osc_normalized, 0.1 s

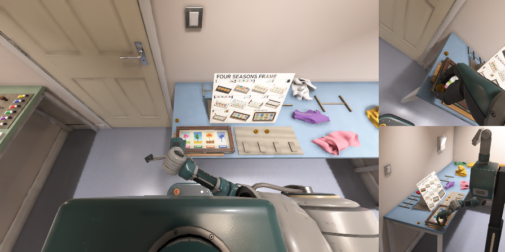R 323 71 834, 1 0 -100, 100 0 1, 17, tips 15 30 124, 24 60 125, 7 65 126, -10 42 58, -22 41 53. Base. Head 0 62. Camera 116 -1 1496, 47 0 -88, 0 -100 0

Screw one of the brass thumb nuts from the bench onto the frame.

[0.001, 0.003, 0.002, 0.001, 0.000, 0.034, 0.68, 0.000, -0.016, 0.003, 0.001, 0.008, 0.001, 0.001, 0.015, 0.006, 0.000, 0.000, 0.000, 0.000, 0.000, 0.000, 0.000, 0.000, 0.000, 0.000, 0.000]
